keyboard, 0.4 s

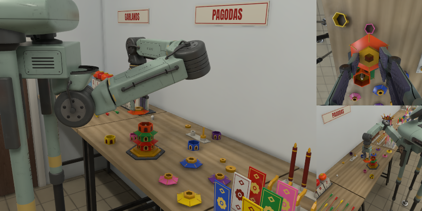R -82 333 1191, 1 100 1, 83 -1 56, 40. Base. Camera 507, 0 27 96, 100 -1 0

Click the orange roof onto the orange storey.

> d28 f1 s72 x39
